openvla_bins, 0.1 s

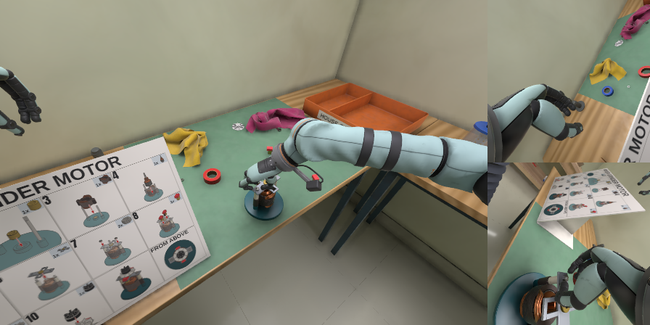R 33 69 530, -4 57 82, -100 3 -7, 10, tips 15 24 91, 14 55 92, 5 37 63. L -347 -63 320, -2 73 69, 22 67 -71, 23, tips 13 -22 104, 20 -57 105, 5 -57 106. Base. Camera 507, 2 -73 -69

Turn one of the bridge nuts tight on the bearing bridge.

128 129 129 128 128 128 11 128 128 128 128 128 128 128 128 128 128 128 128 128 128 128 72 128 128 128 128 128 128 128 128 128 128 128 128
